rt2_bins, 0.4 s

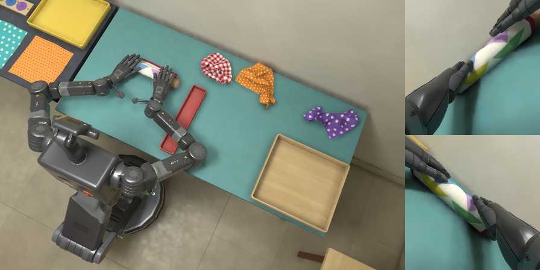R 584 -66 8, 43 9 -90, 88 18 44, 30, tips 56 104 74, 27 144 97, 4 154 102, -17 145 98, -40 123 85. L 585 121 -8, 44 -8 -90, -88 17 -45, 30, tips 56 -103 75, 27 -143 96, 4 -153 102, -17 -145 97, -40 -124 85. Base. Camera -3 -558 1626, 26 11 -96, 42 -91 1

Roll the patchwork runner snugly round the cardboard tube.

0 123 123 123 128 128 127 176 128 128 128 128 128 128 128 128 128 128 128 128 128 128 128 128 128 128 128 128 128 176 129 128 127 128 128 128 128 128 128 128 128 128 128 127 127 128 128 128
